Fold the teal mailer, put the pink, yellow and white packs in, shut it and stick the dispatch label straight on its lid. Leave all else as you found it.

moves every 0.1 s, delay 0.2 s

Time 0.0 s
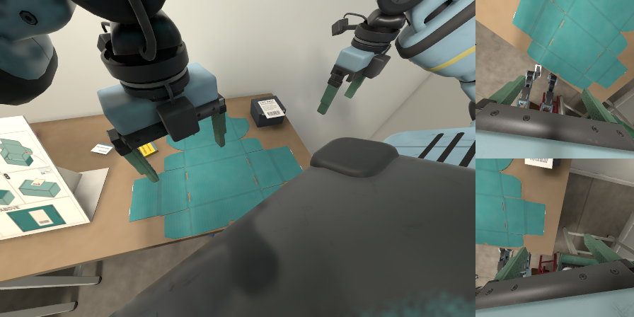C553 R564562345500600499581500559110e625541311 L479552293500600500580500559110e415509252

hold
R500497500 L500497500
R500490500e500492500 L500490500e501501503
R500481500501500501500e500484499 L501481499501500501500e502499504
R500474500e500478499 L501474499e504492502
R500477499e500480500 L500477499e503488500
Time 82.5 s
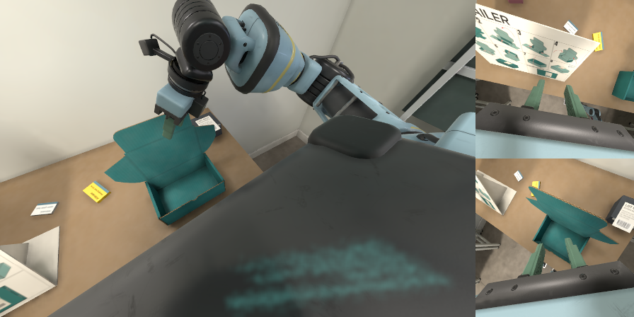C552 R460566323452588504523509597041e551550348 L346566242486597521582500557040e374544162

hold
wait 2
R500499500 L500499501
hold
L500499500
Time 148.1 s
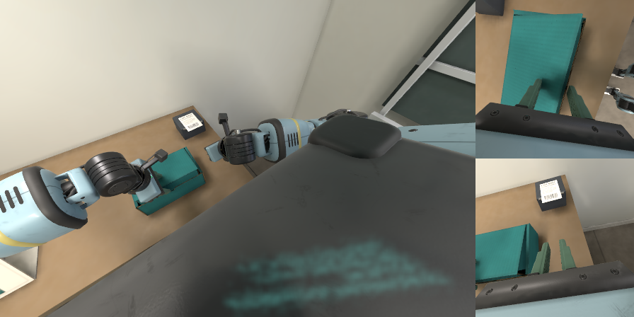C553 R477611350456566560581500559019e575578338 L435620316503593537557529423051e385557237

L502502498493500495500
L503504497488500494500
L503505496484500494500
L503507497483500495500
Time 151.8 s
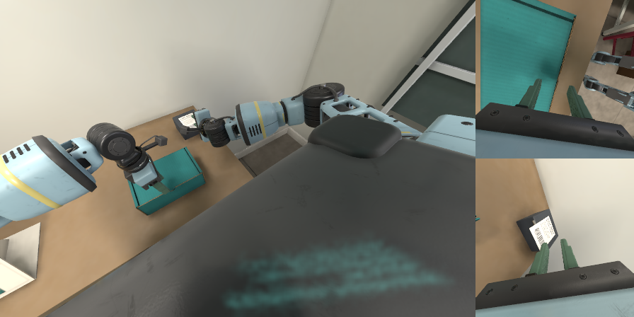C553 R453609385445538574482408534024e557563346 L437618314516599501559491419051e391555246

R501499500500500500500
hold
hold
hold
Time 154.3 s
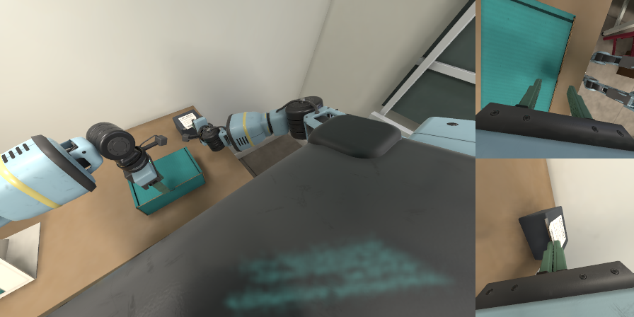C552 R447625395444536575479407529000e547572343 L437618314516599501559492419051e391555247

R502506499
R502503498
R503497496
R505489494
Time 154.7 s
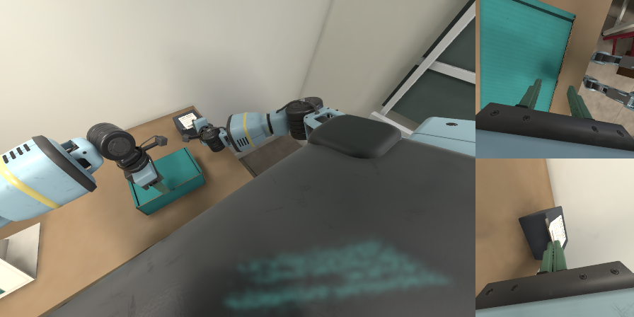C552 R448625394444535575479406528000e547572343 L437618314516599501559491419051e391555247

R507481491
R506476492
R505477492
R504476493500500500500e509484505
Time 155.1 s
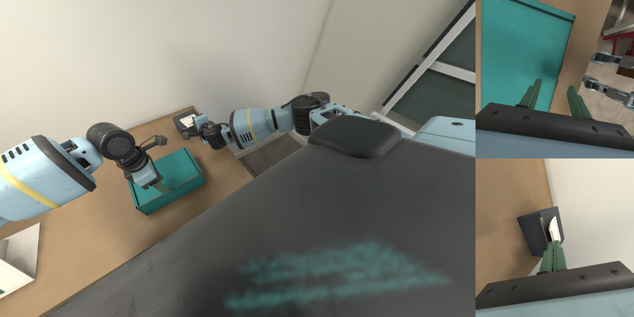C552 R450619392444537574478407530000e550569344 L437618314516599501559492419051e391555246

R505477493
R506476493
R506476492
R505477492
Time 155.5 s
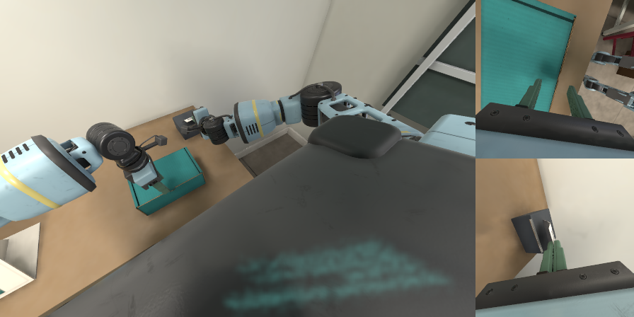C553 R452609388444537574478407530000e555563346 L437618314516599501559492419051e391555246

R504479493
R503487496
hold
hold
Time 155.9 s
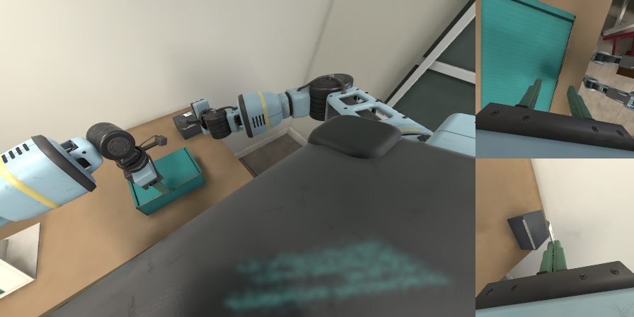C553 R454599385444537574478407530000e559558347 L437618314516599501559492419051e391555246

hold
R495503487 L488491502500500498460
R491505472499500500500e487503500 L475482504500500497460
R488505459499501499500 L463476506500500496460
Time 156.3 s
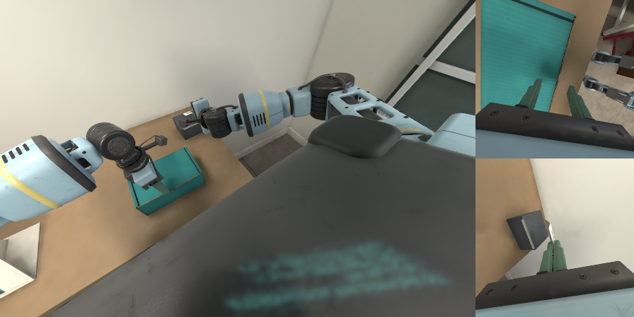C553 R454599385444537574478407530000e560558347 L437618314516599501559491419051e391555246

R487504453499501499500 L459475507500500496472
R486504449 L461478508500500496500
R486503450499501499500e471510495 L469482507500501496500
R486504450e467509494 L482490504
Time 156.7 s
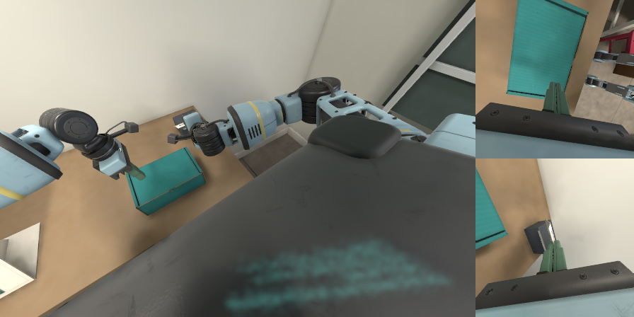C553 R449601366445539574477408532000e553560347 L421607316522598501558488419000e388551242

R485503450499501499500
R484504450
R484502452499501500500
R486503458e466510486
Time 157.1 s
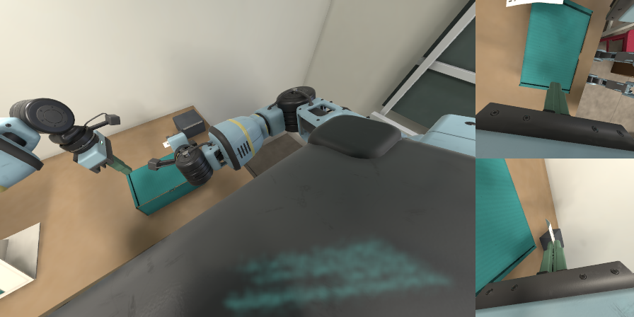C553 R443602344447541574476409533000e539565344 L414604318525597501557486419000e387549242

R489505466499500499500
R493503481499500499500
hold
hold
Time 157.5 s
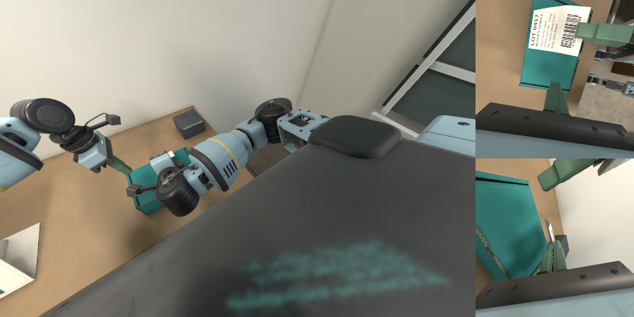C553 R438604327447542574476409534000e525570338 L414604318525597501557486419000e387549242

hold
hold
hold
R502506501501502499500
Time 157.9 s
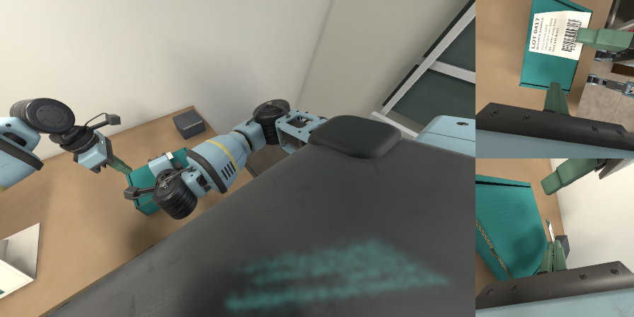C553 R438604327448542574476409535000e524571337 L414604318525597501557486419000e387549242

R504512501501503499500
R503512500
R501509500500501500500
R501508499
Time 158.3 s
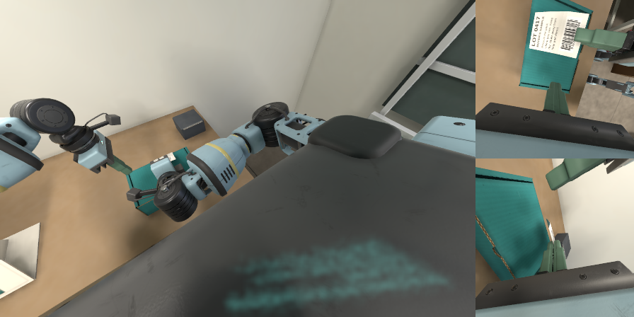C553 R439607327450542576476409534000e524572336 L414604318525597501557486419000e387549242

R502509496
R503510494
R504511494 L502501501
R504512494 L510505508498500500500
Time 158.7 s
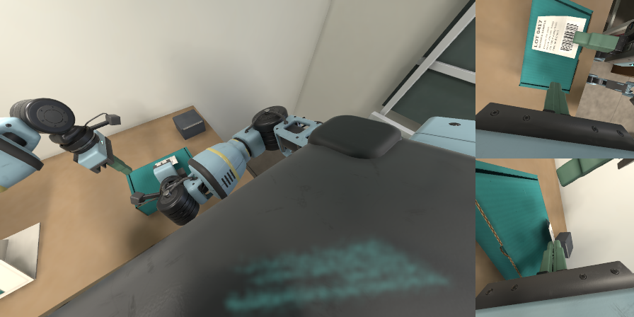C553 R439611326450542576476409535000e524574335 L414604318525597501557486419000e387549242

R503513495 L520509515495501501500
R503514496 L528513520494501501500e530501531
R503514497499500501500 L530515522494501502500
R502514497 L527518520495501503500
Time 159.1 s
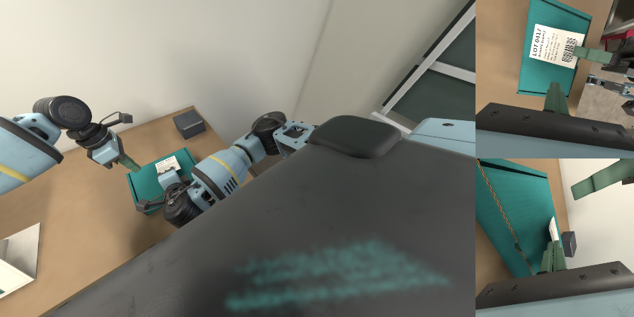C553 R441616324450542576476409535000e524578334 L420606322524597496556483419000e391550247

R501513498 L523523516496501503500
R500507499 L517525513498501503500
R500503500 L514526510498501503500
L509521506
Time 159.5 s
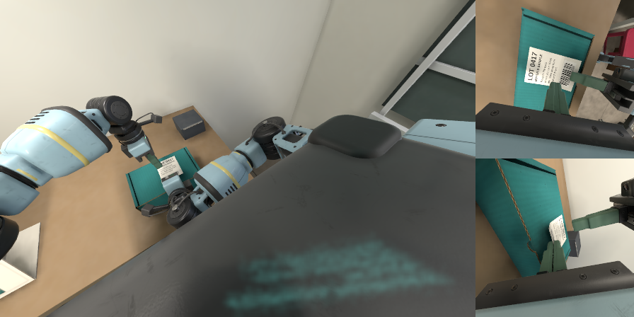C553 R441622323450542576477409535000e524581332 L431615330521597489556479420000e407553260

L505515503500500502500
L500511501
L500509500
L499506500500500500500
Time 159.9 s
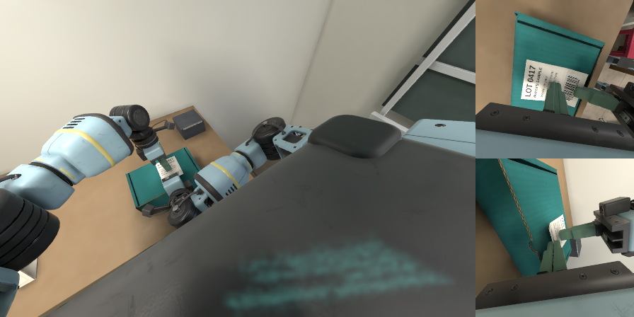C553 R441622323450542576477409535000e525582332 L435624333518598487556479420000e416557264

L499506500
hold
hold
R500500500500500500510
R500500500500500500509
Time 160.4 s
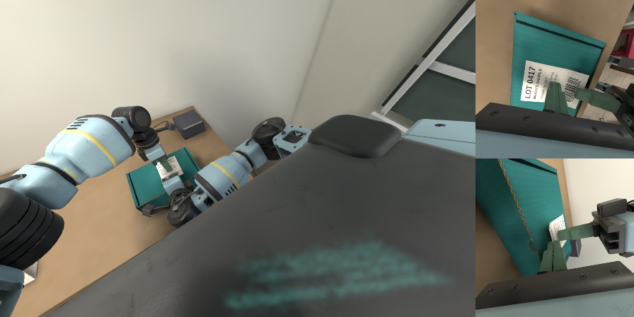C552 R441622323450542576477409535000e524582332 L435624333517598487556479420000e416558265

hold
hold
R502499497e497498501
R505497491
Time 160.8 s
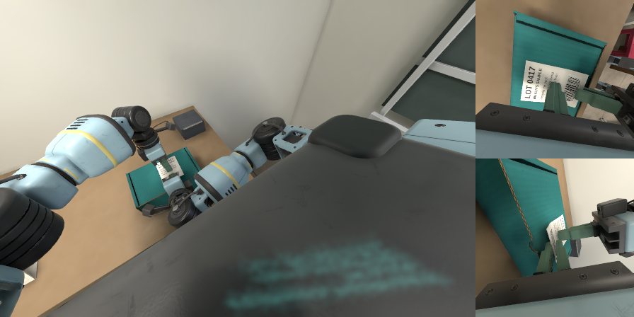C552 R441622323450542576477409535008e524582332 L435624333517598487556479420000e416558265

R509497487
R511498483
R510500485 L499503500501500501500
L499498500502500505500
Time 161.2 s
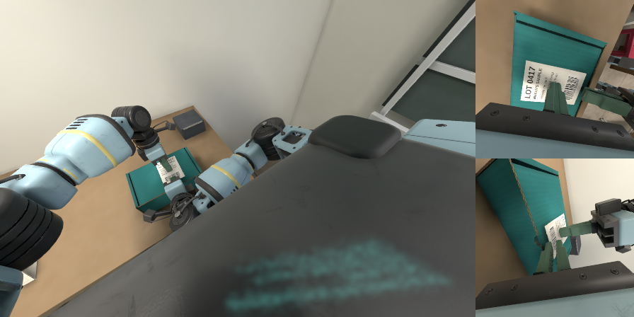C552 R444621319450542576477409535008e524582332 L435624333517598487556479420000e416558265

L499493500503501507500
L500489500503501507500e493486498
L500491500502500506500
L500496500501500503500
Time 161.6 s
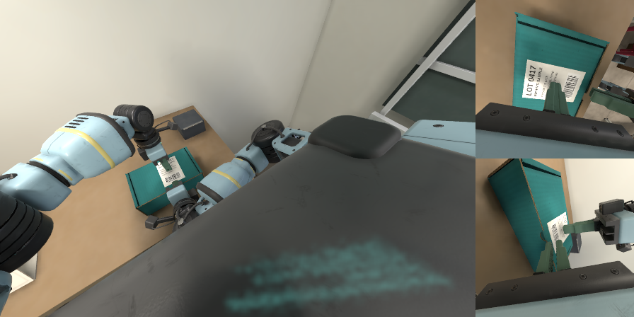C553 R447621315450542576477409535008e524583331 L435622332510599490557486419000e414556264

hold
hold
hold
R507497504 L500500499500500500540
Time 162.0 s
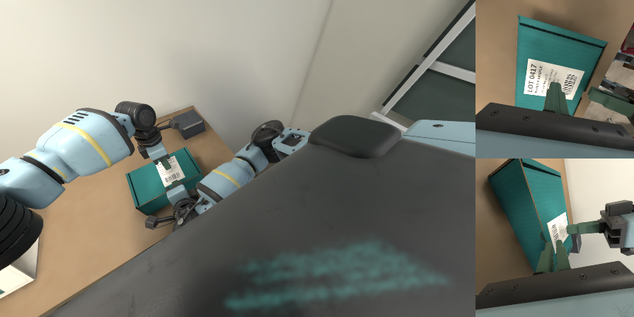C553 R446621316450542576477409535008e524583331 L435621333506599491557489419000e413553264

R514493509 L500501499500500500540
R517491512 L500504500502500502540
R517491512e515490511 L500507500504500503540
R516492511e515490511 L500508500504500502534
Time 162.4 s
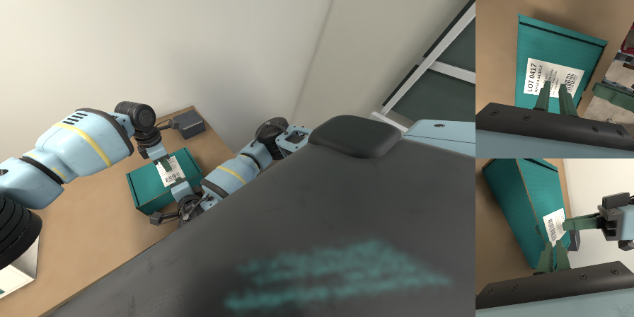C553 R449620317450542576477409535008e527582333 L435620332506599491557490419017e413553264

R516492511e517491510 L500508500503500501500
R517492512e518491509 L500508500502500501500
R516492511 L501507500502500501500
R509496506 L501505500502500502500
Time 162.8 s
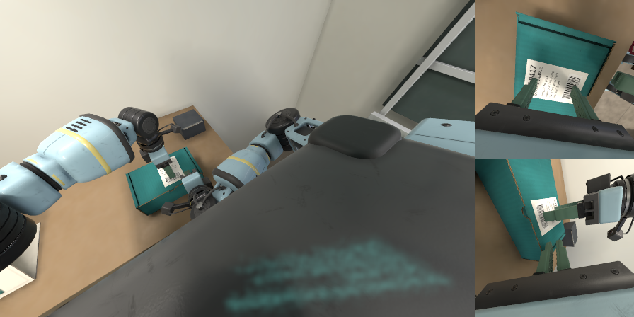C553 R458615323450542576477409535008e535578338 L435624332502600497557496418066e411554262

R503499503 L501505500503500502500
L500505500503501502500
L500504499503501502500
L501503499503500502500
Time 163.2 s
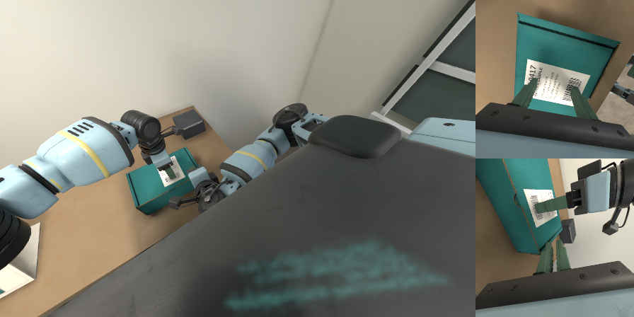C552 R461614325450542576477409535008e539576340 L435625333499600502558502418066e409554261

L501503499504500503500
hold
L500504500502500501500
L500503500501500501500
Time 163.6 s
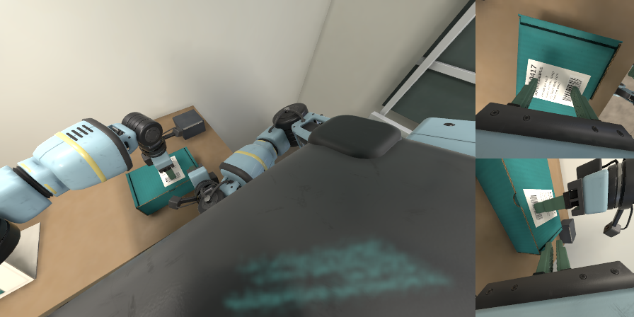C552 R461614325450542576477409535008e539576340 L435624333495600507557509418065e407553260

L500500500
L500493500
L500485499
L500487500
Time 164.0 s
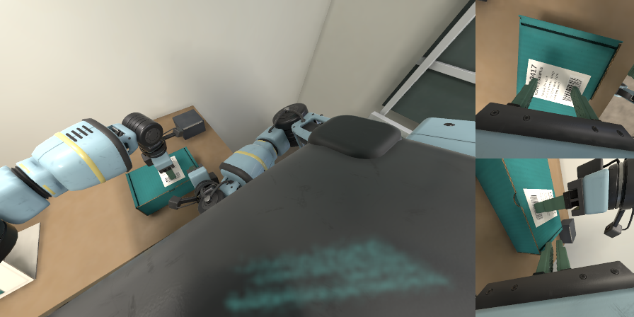C553 R461614325450542576477409536008e539576340 L435624332494600508557510418066e407553260

hold
hold
hold
R500492500500500500540 L500488499500500500540
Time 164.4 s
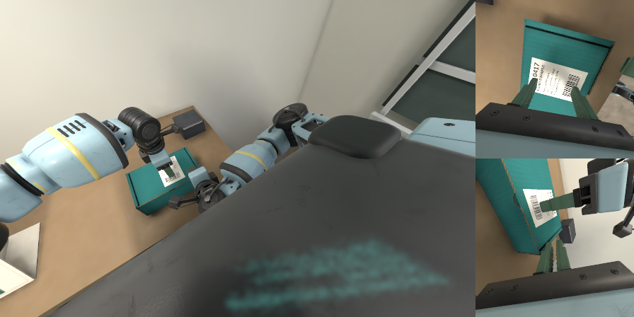C553 R461613325450542576477409535008e539576340 L435620332494599508557510418066e406551260

R500484499500500500540 L498476498500500500540
R500481499500500500540 L492466496501500499540e488480493
R500482500500500500535 L487464491502500497530e481479487
R499481501 L483462488502500496500e477480482
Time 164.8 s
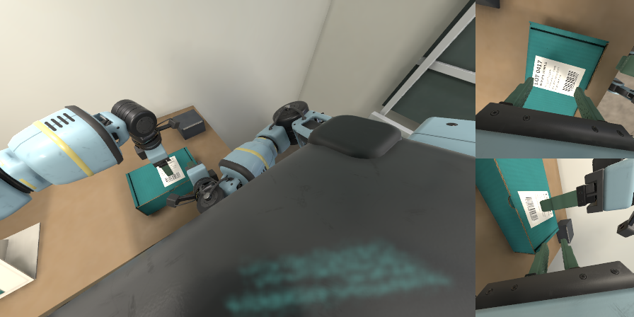C553 R461609325450542576477409535032e539574340 L434613332494599509557510418087e405548259

R499482500 L482464487502501496500
R500490500 L484470489502501497500
R501496500 L488476492501500498500
L493487495
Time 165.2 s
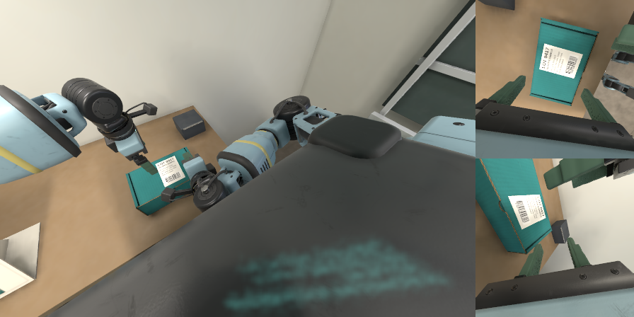C553 R461601325450542576477409535049e539571342 L427597327500599513557511418110e396540252

L498496499500500499500
L500500500
hold
hold
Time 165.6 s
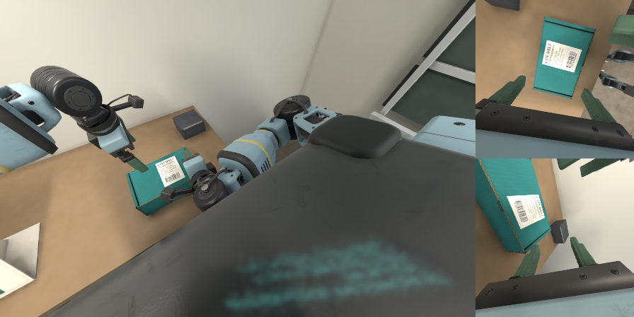C553 R461601325450542576477409535060e539571342 L425592325501599513557510418110e392537248

hold
hold
hold
hold
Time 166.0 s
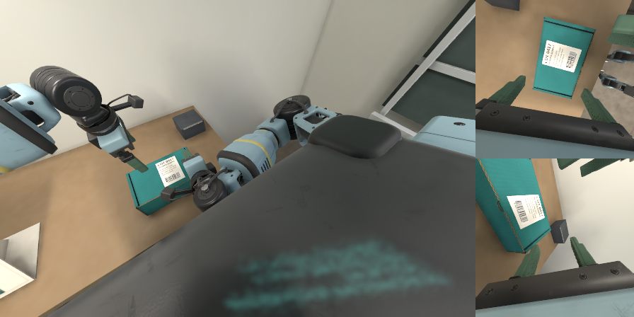C553 R461601325450542576477409535060e539571342 L424592325501599513557510418110e392537248

hold
hold
hold
hold
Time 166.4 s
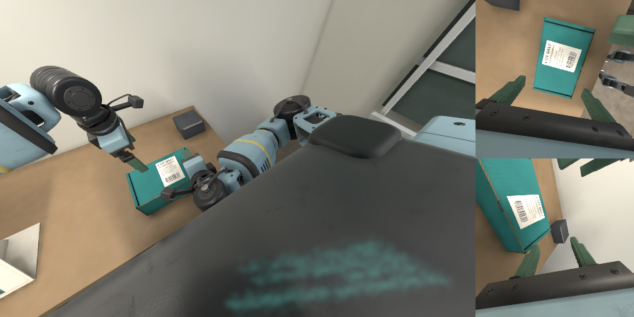C553 R461601325450542576477409535060e539571342 L425592325501599513557510418110e392537248

done
